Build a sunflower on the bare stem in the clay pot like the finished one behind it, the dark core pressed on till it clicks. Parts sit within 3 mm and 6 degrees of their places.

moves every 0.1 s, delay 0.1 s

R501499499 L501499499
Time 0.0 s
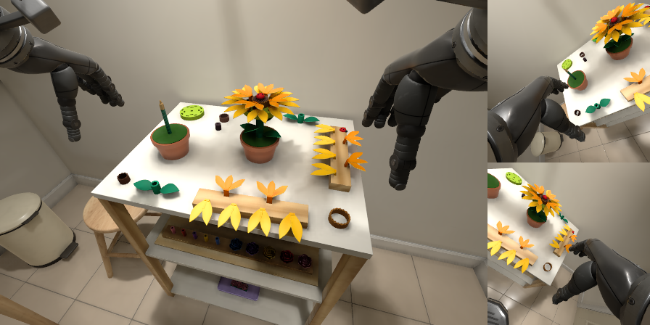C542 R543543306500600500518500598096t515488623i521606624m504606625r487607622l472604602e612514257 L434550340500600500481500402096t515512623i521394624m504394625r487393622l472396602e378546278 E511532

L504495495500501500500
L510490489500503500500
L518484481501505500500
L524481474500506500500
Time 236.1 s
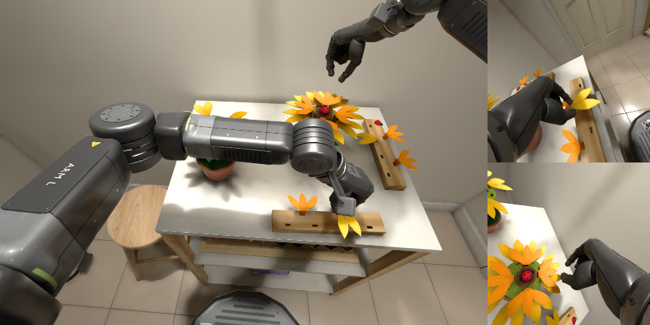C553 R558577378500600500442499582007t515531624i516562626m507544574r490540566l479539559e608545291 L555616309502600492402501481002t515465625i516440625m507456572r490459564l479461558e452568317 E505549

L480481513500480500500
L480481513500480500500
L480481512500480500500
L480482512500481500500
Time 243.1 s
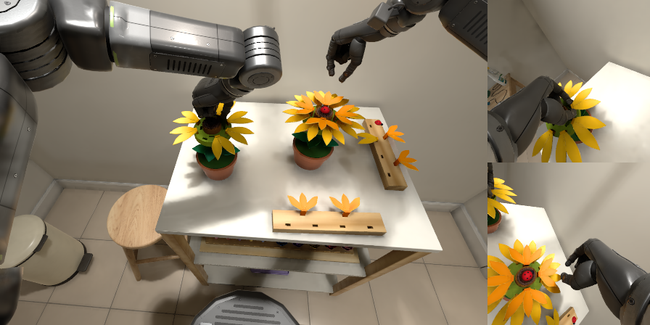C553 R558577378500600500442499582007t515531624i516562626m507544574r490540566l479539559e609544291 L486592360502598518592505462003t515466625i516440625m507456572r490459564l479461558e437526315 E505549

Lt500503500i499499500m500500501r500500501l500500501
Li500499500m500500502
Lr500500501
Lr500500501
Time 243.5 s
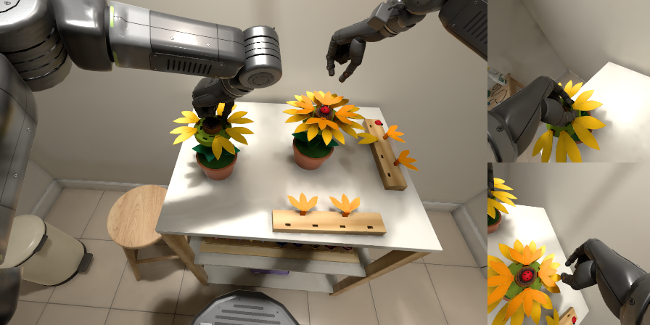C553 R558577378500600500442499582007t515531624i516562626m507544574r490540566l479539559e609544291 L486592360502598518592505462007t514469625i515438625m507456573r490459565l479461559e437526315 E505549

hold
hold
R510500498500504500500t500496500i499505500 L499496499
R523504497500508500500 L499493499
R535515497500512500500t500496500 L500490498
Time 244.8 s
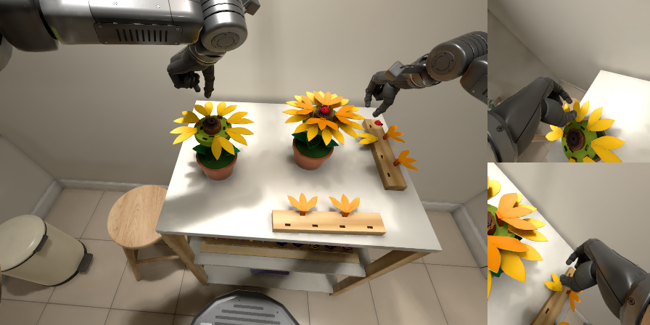C553 R592603376500600500484500599014t515527624i515567626m507544574r490540566l479539559e622554278 L475579368505599511578503438008t515469625i516437625m507456574r490459566l479461559e423520311 E505549

R526531498501512500500 L472481519497519502500e475496488
R520525498500510499500 L471481519497519502500
R514519498500508499500 L471482519498519502500
R509515499500506500500 L470483520498519502500
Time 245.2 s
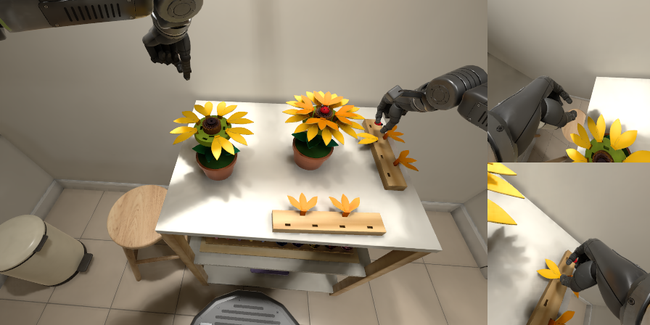C553 R603617375500600500501500600014t515527624i515567626m507544574r490540566l479539559e623559275 L464571376504600505559502419008t515469625i516437625m507456574r490459566l479461559e412519306 E505549

R505512499500504500500 L470484520498519502500
R502506499 L472489519498519503500
L475495517498517503500
R500499499 L483499510499511502500
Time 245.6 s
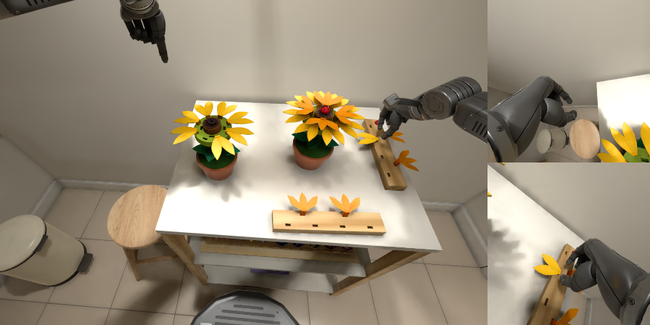C553 R606622375500600500508500600014t515527624i515567626m507544574r490540566l479539559e623561275 L453565384502600501536501407008t515469625i516437625m507456574r490459566l479461559e405521303 E505549

R500498499500501500500
hold
hold
hold
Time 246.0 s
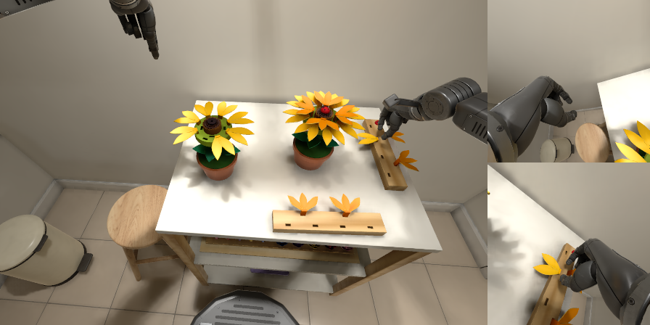C553 R607622375500600500508500600014t515527624i515567626m507544574r490540566l479539559e623561275 L449565387500600500526500403008t515469625i516437625m507456574r490459566l479461559e403523302 E505549

hold
hold
R499506499
R499512499
R499515499
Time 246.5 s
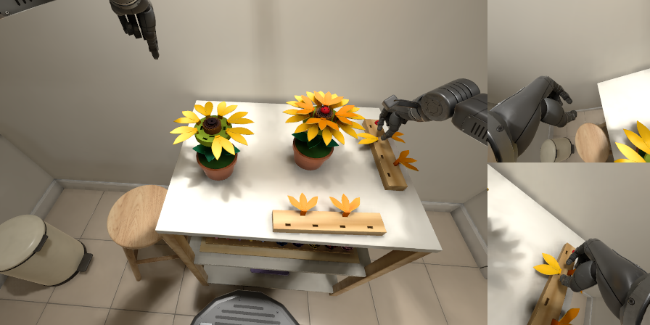C553 R607624375500600500508500600014t515527624i515567626m507544574r490540566l479539559e623561275 L449565387500600500526500404008t515469625i516437626m507456574r490459566l479461559e403523302 E505549

R499512499
R499508499
R499502499
hold
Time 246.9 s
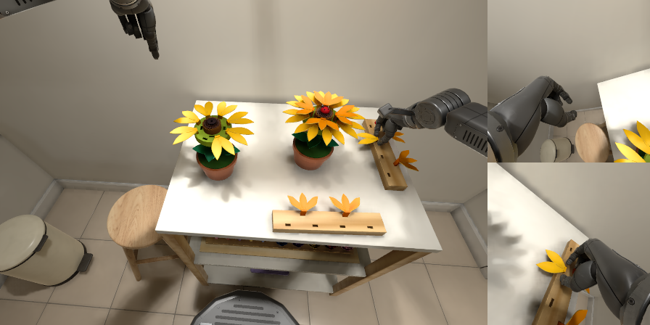C553 R606629375500600500508500600014t515527624i515567626m507544574r490540566l479539559e622564275 L449565387500600500526500404008t515469625i516437626m507456574r490459566l479461559e403523302 E505549

Rt500504500i500496500
Rt500506500i500494500
Ri501494500
Rt500505500i501493500
Rt500504500
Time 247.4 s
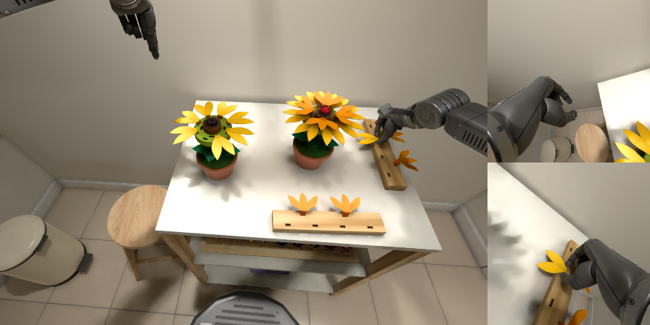C553 R606629375500600500508500600006t515532624i515562626m507544574r490540566l479539559e622564275 L449565387500600500526500404008t515469625i516437625m507456574r490459566l479461559e403523302 E505549

Rt500501499i500498499
Rt500501499i500498499m500499499r500500499
Rm500499498l500500499
Rt500502500r500500498
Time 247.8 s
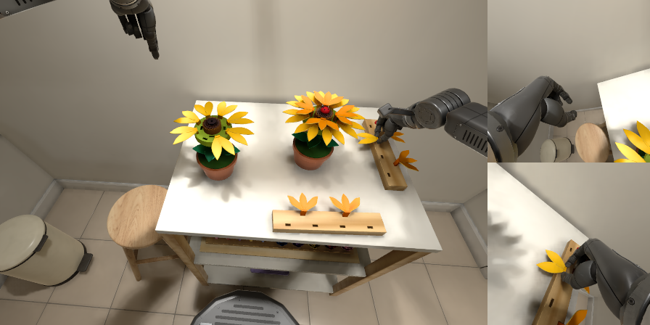C553 R606629375500600500508500600003t515533624i516559625m507544574r490540566l479539559e622564275 L449565387500600500526500404008t515469625i516437626m507456574r490459566l479461559e403523302 E505549

hold
R499499499
hold
hold
R501498499500499505500
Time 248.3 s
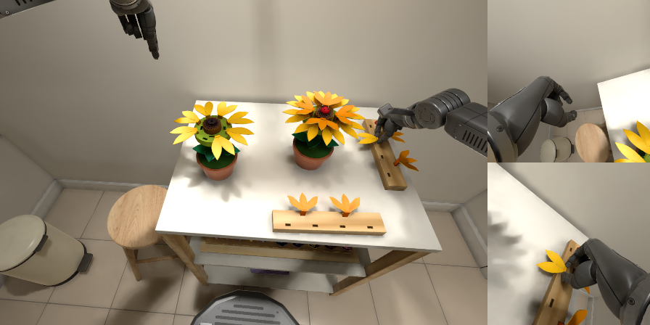C553 R606629375500600500508500600002t515533624i516558626m507543573r490540564l479539558e622564275 L449565387500600500526500404008t515469625i516437625m507456574r490459566l479461559e403523302 E505549

R503497500501499509500
R503494500501500508500
R500491499
R499485499
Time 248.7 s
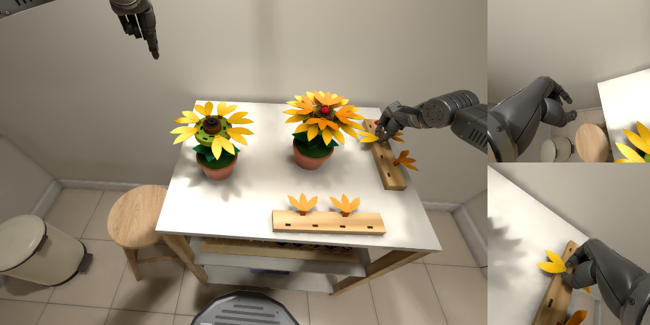C553 R607628375491600500508500600002t515533624i516558626m507543573r490540564l479539558e623564274 L449565387500600500526500404008t515469625i516437626m507456574r490459566l479461559e403523302 E505549

R499481499
R499472498500497500500e503487500
R497463498500493500500
R494452498500490500500
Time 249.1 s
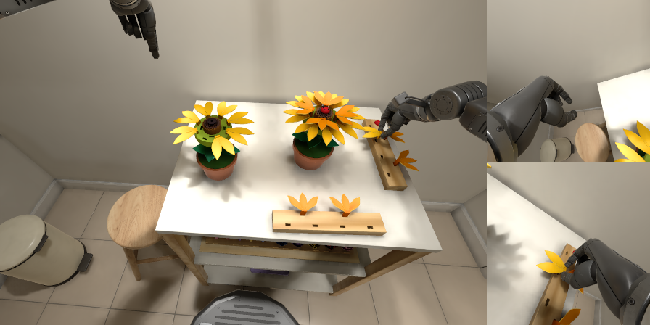C553 R607621375490600500507500600002t515533624i516558626m507543573r490540564l479539558e624561273 L449565387500600500526500404008t515469625i516437626m507456574r490459566l479461559e403523302 E505549

R489446497500489500500
R483444495500488501500
R478446493500488501500
R472450492500488501500e498482504
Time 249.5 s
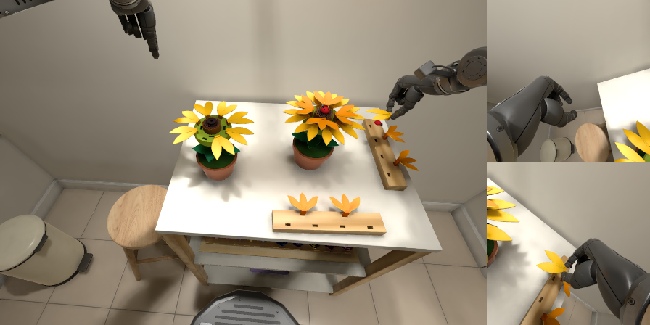C553 R603601374490600499491500600002t515534624i516558626m507543573r490540564l479539558e625555273 L449565387500600500526500404008t515469625i516437626m507456574r490459566l479461559e403523302 E505549

R465453491500488500500e496482507 Le502496500
R459460490500488500500e494484509
R455464489500488501500
R451470488499488501500
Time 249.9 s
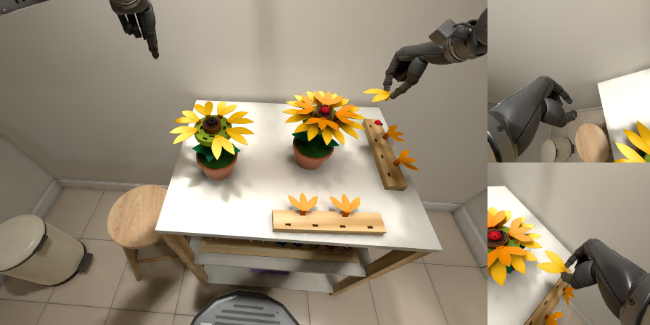C553 R590582370490599498475500597002t515534624i516558626m507543573r490540564l479539558e624548275 L449565387500600500526500404008t515469625i516437626m507456574r490459566l479461559e403521302 E505549

R449475487499488501500
R447480487500488501500
R447484486500488501500e487492515
R445488486500488501500e486492515
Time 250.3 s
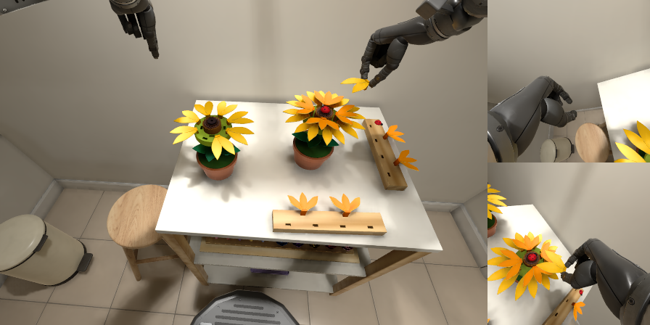C553 R569572366490599496459500591002t515534624i516558626m507543573r490540564l479539558e620544280 L449565387500600500526500404008t515469625i516437626m507456574r490459566l479461559e403521302 E505549

R444492485500488501500
R444496486500488500500
R444498486500488500500
R444500486499488501500
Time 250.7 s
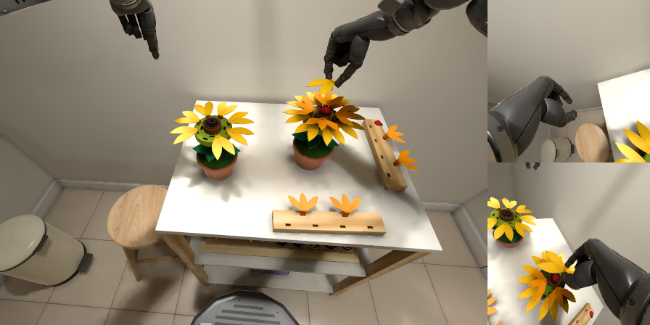C553 R547569360490599494444500583002t515534624i516558626m507543573r490540564l479539558e614542286 L449565387500600500526500404008t515469625i516437626m507456574r490459566l479461559e403521302 E505549

R444503486499488501500e476500520
R444505486500488501500e475499519
R445507485500488501500e473501519
R446509485500488501500e470503519
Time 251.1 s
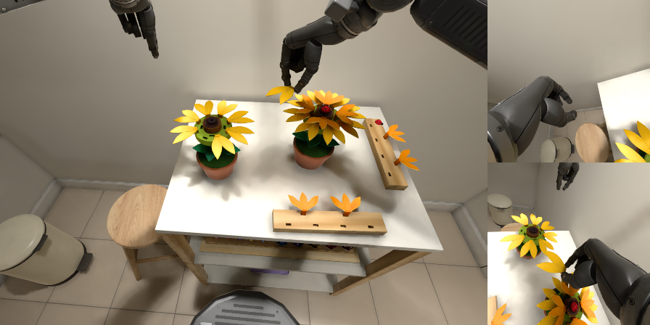C553 R524569355491599491431500572002t515534624i516558626m507543573r490540564l479539558e604541294 L449565386500600500526500404008t515469625i516437625m507456574r490459566l479461559e404521301 E505549

R446512486500488501500e466506520
R446514487500488501500e466508518
R448516487500488501500e464509517
R453517487500489501500e467510514
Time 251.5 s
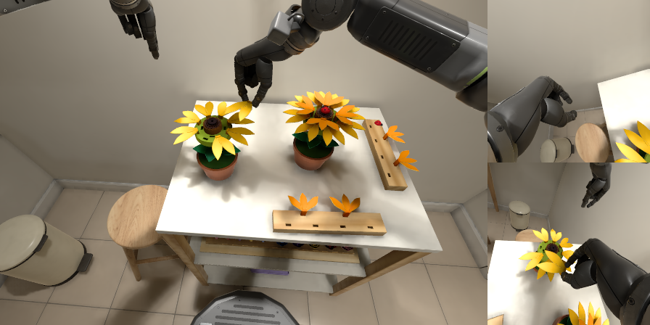C553 R502575350492599489419500559002t515534624i516558626m507543573r490540564l479539558e592544302 L449565387500600500526500404008t515469625i516437626m507456574r490459566l479461559e404521302 E505549

R459517488500490501500e470509511 L501498499
R468517491500492501500
R476514493500494501500
R484513495500496500500
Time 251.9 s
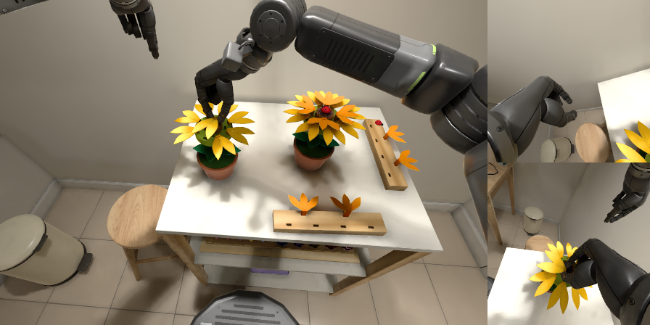C553 R485582345493599488412499547002t515534624i516558626m507543573r490540564l479539558e579547307 L449565387500600500526500404008t515469625i516437626m507456574r490459566l479461559e404521302 E505549

R489511496500496500500
R494509497
R497508498500498501500
hold
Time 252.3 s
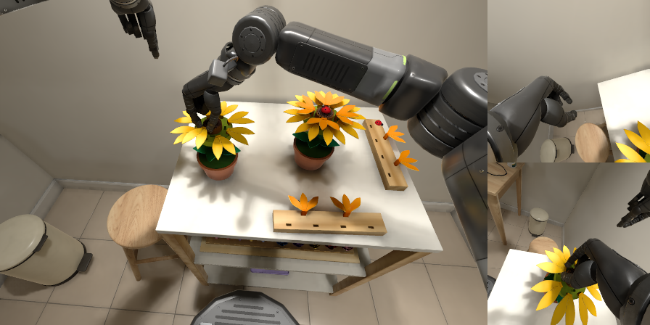C553 R479587344493599487409499542002t515534624i516558626m507543573r490540564l479539558e575550308 L449565387500600500526500404008t515469625i516437625m507456574r490459566l479461559e404521302 E505549

R500501499
hold
hold
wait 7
R503499499
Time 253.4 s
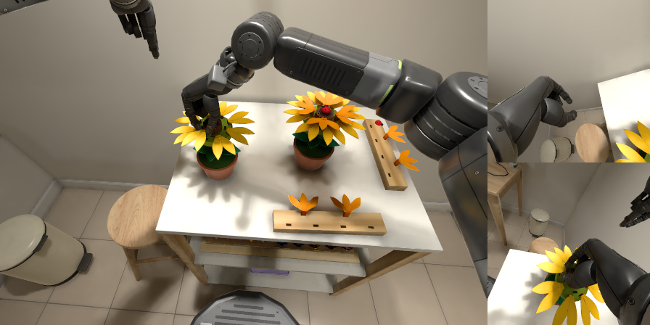C553 R478588344493599487409499541002t515534624i516558626m507543573r490540564l479539558e574551308 L449565387500600500526500404008t515469625i516437625m507456574r490459566l479461559e404521302 E505549

hold
hold
R501499498
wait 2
R501501500500501498500
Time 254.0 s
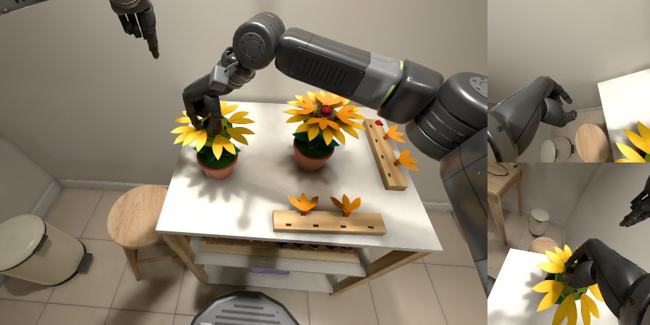C553 R479589344493599487409499541002t515534624i516558626m507543573r490540564l479539558e575552308 L449565387500600500526500404008t515469625i516437626m507456574r490459566l479461559e404521302 E505549

R501503500500502497500
R500503500
R501502499
R501502499
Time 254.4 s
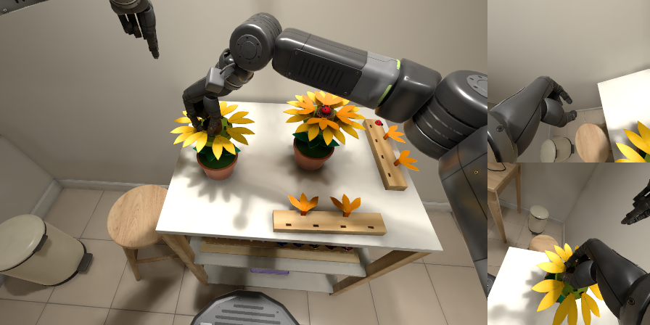C553 R479590344495599487410501543002t515534624i516558626m507543573r490540564l479539558e574551308 L449565387500600500526500404008t515469625i516437626m507456574r490459566l479461559e404521302 E505549

R501503499
R501503499
R501503498
hold
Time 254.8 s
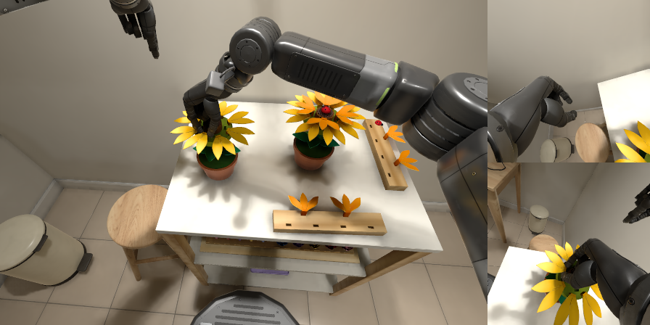C553 R479591344495599487410501543002t515534624i516558626m507543573r490540564l479539558e574552308 L449565387500600500526500404008t515469625i516437626m507456574r490459566l479461559e404521302 E505549

R501500499
Rt500501500i500499500
R501499499t500499500i500501500
Rt500498500i500502500
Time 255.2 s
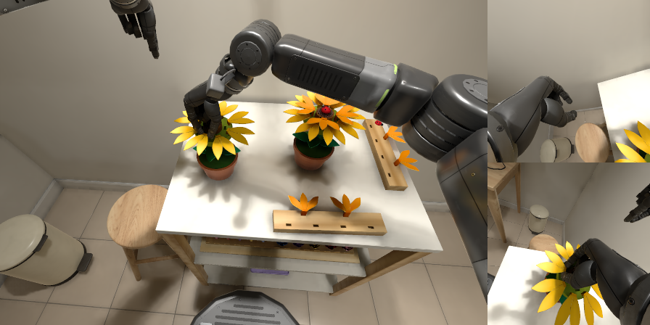C553 R479592344495599487410501543002t515534624i516558626m507543573r490540564l479539558e574552308 L449565387500600500526500404008t515469625i516437626m507456574r490459566l479461559e404521302 E505549

Rt500497500i500502500
Ri499503500
Rt500499500m500500501r500500501l500500501
hold
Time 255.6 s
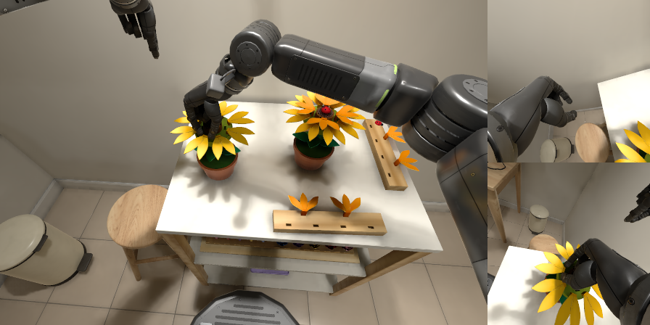C553 R479592344495599487410501543006t515531625i515561626m507543573r490540564l479539558e574552308 L449565387500600500526500404008t515469625i516437625m507456574r490459566l479461559e404521302 E505549

Ri500501500r500500502
hold
Rm499500501
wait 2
R501496499
R501493499
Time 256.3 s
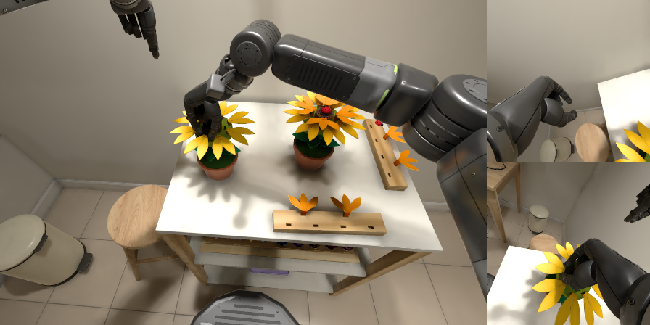C553 R479592344495599487410501543007t515531624i516562626m506543574r490540566l478539559e574552308 L449565387500600500526500404008t515469625i516437626m507456574r490459566l479461559e404521302 E505549

R501489499
R502488498500499500500t500498500i499503500
R506487496499492500500t500494500i499507500
R512488495499485501500
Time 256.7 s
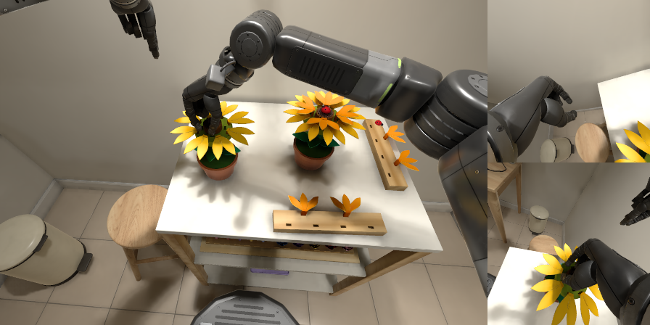C553 R479588344496599487409501541009t514530625i515563626m506543575r490540566l478539559e574551308 L449565387500600500526500404008t515469625i516437626m507456574r490459566l479461559e404521302 E505549

R517491493499481501500
R519494492499480500500i500502500
R519497492499480500500e503502499
R520498492499480500500
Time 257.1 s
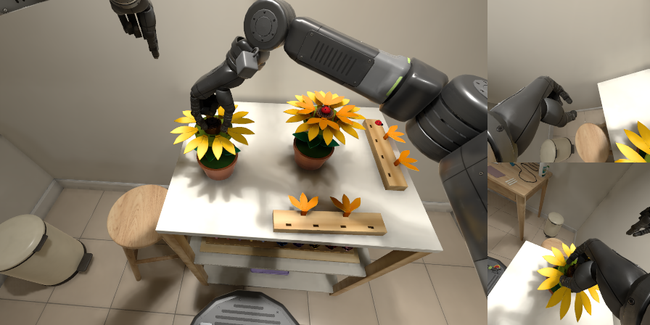C553 R486585341499599485401501516016t514525624i515569626m506543575r490540566l478539559e575552308 L449565387500600500526500404008t515469625i516437626m507456574r490459566l479461559e404521302 E505549

R520499491499480500500
R520500491499480500500
R520501491499480500500
R520501492499480500500
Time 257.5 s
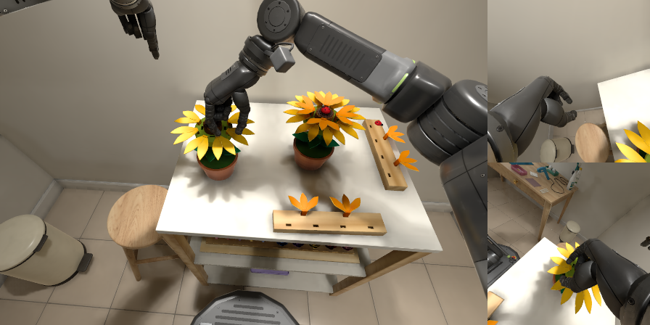C553 R494586338503599484401501488016t514525624i515569626m506543575r490540566l478539559e577554308 L449566387500600500526500404008t515469625i516437626m507456574r490459566l479461559e404521302 E505549

R520501491499480500500
R519501491499480499500
R519502491499480499500
R519502491499479499500
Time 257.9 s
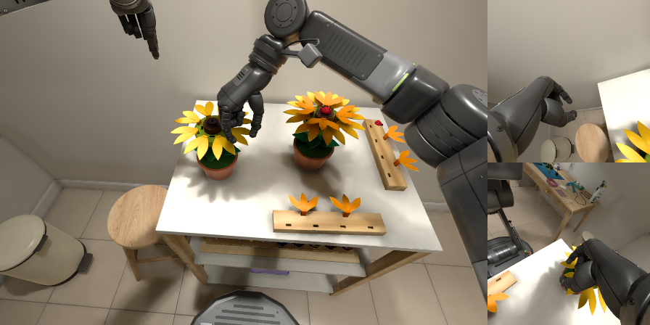C553 R502586335508598484408501461016t514525624i515569626m506543575r490540566l478539559e576556307 L449566387500600500526500404008t515469625i516437626m507456574r490459566l479461559e404521302 E505549

R520502492499480499500e497498501
R520502491499480499500e498497501
R520503491499480500500e502491500
R519503491499480500500e502486500
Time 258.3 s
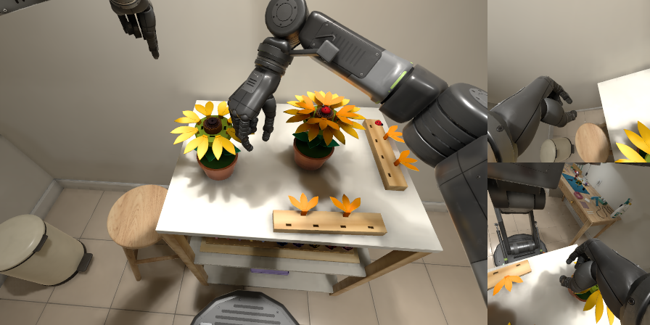C553 R509588332513598486423501436016t514525624i515569626m506543575r490540566l478539559e576555308 L449565387500600500526500404008t515469625i516437625m507456574r490459566l479461559e404521302 E505549

R520503492500480499500e502484500
R519503491500480499500e501486500
R519504491499480499500e500488500
R519504491499480499500e500488500
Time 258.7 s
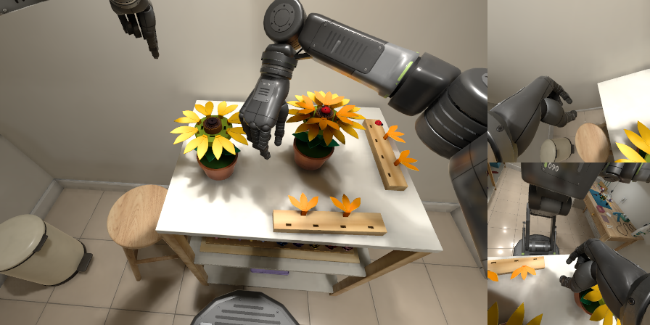C553 R517589329517598490444501417016t514525624i515569626m506543575r490540566l478539559e577550308 L449565387500600500526500404008t515469625i516437626m507456574r490459566l479461559e404521302 E505549

R520505491500480499500e501485500
R520504491500480499500e503481498
R519504491500480499500e502480498
R519505491499480499500e501483498
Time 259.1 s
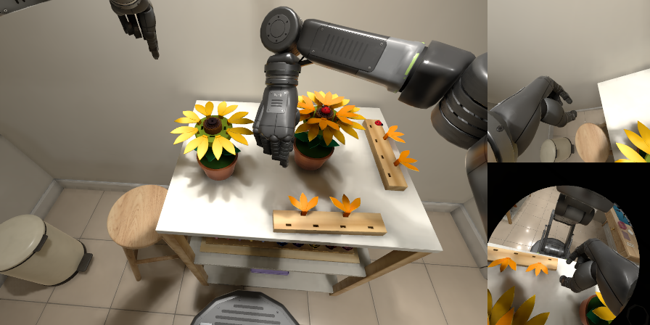C553 R525592326521598494470501405016t514525624i515569626m506543575r490540566l478539559e578544307 L449566387500600500526500404008t515469625i516437626m507456574r490459566l479461559e404521302 E505549

R519506491499480499500e502484497
R518504492500482499500e501482497
R512502494500488499500e500488498
hold
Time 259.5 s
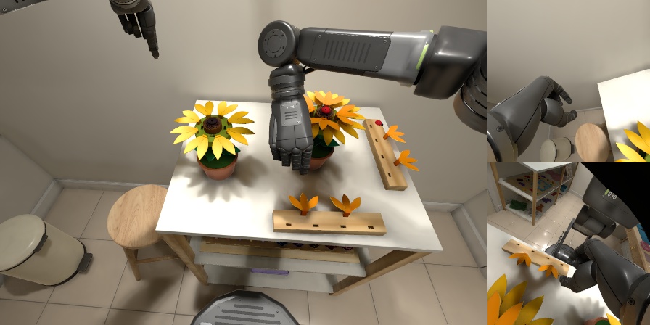C553 R532594323523597500496501400016t514525624i515569626m506543575r490540566l478539559e579536306 L449565387500600500526500404008t515469625i516437625m507456574r490459566l479461559e404521302 E505549

R501500499
hold
hold
hold
R508502495500492500500e501492498
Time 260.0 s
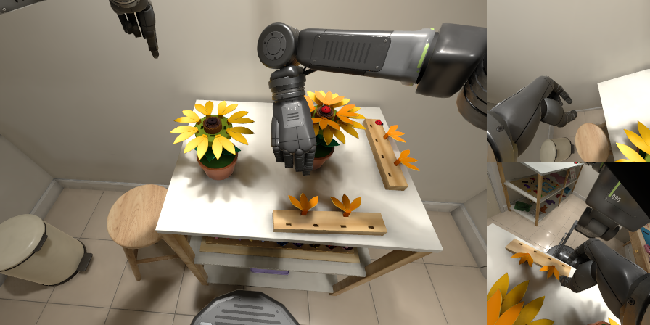C553 R532594323523597500498500400016t514525624i515569626m506543575r490540566l478539559e579535305 L449565387500600500526500404008t515469625i516437626m507456574r490459566l479461559e404521301 E505549

R515505492500484500500e503486497
R519506491501480500500e502481495
R519506491500480499500e504486495
R519506491500480499500e505488495
